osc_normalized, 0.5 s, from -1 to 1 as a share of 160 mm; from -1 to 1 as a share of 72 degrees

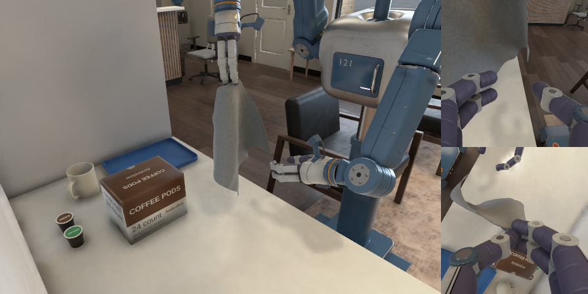R 674 -90 385, 17 25 -95, 77 57 29, 0, tips 0 -1 142, 12 5 145, -12 3 145. L 599 29 169, -11 -93 -34, -99 12 0, 40, tips 0 29 145, 12 -28 147, -12 -28 147. Camera 1153 421 595, -57 -66 -49, -75 66 -3

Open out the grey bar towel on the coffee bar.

[0.001, 0.002, 0.004, 0.014, 0.025, -0.090, 1.00, 0.000, 0.000, 0.000, 0.000, -0.006, -0.003, 0.000, 0.000, 0.000, 0.006, -0.055, -0.002, 0.004, -0.001, -0.014, 0.36, 0.000, 0.000, 0.000, 0.000, 0.000, 0.000, 0.000, 0.000, 0.000]
